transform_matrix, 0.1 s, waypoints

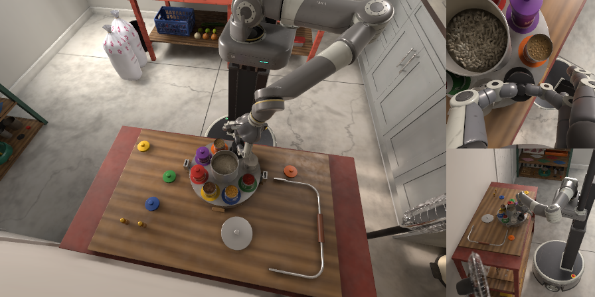R 439 67 102, 10 -30 -95, -86 -50 6, 10, tips 0 -17 152, 30 95 176, 0 16 156, -30 94 176. Base. Camera 872 148 834, -47 -16 -87, -29 96 -2
matrix: 0.494 -0.863 0.103 0.439 -0.813 -0.501 -0.297 0.067 0.308 0.063 -0.949 0.102; gripper: 0.010; thumb: 0.000 -0.017 0.152; index: 0.030 0.095 0.176; middle: 0.000 0.016 0.156; ring: -0.030 0.094 0.176
base: 0.000 0.000 0.000

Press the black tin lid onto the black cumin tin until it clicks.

matrix: 0.509 -0.856 0.088 0.438 -0.803 -0.510 -0.309 0.068 0.309 0.086 -0.947 0.097; gripper: 0.000; thumb: 0.000 -0.018 0.152; index: 0.030 0.096 0.176; middle: 0.000 0.015 0.157; ring: -0.030 0.095 0.176
base: 0.001 0.000 0.000
